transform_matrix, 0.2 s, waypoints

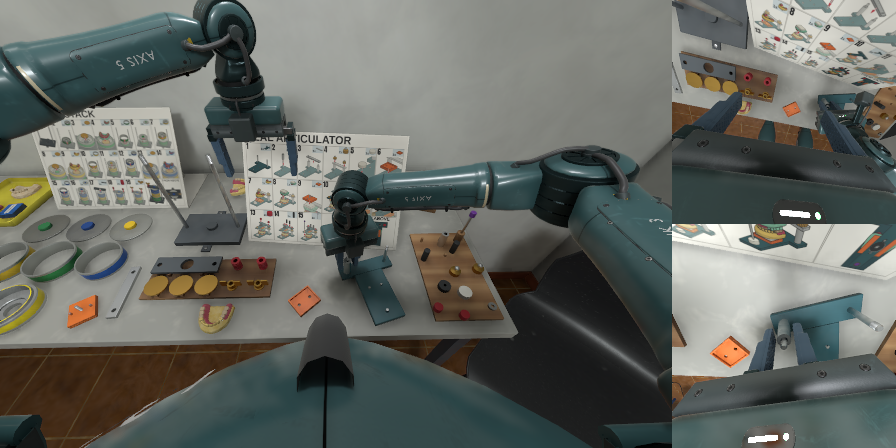R 439 -39 53, 0 0 -100, 27 -96 0, 26. L 505 126 270, 0 0 -100, 0 -100 0, 110. Base. Head -2 47. Camera 109 -2 533, 69 -2 -73, -3 -100 0
right matrix: 0.964 0.267 0.000 0.439 0.267 -0.964 0.000 -0.039 -0.001 0.000 -1.000 0.053; gripper: 0.026
left matrix: 1.000 0.002 0.000 0.505 0.002 -1.000 0.000 0.126 0.000 0.000 -1.000 0.270; gripper: 0.110
base: 0.000 0.000 0.000
head: -0.030 0.815

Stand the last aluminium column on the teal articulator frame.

right matrix: 0.965 0.264 -0.001 0.440 0.264 -0.965 0.000 -0.042 -0.001 0.000 -1.000 0.082
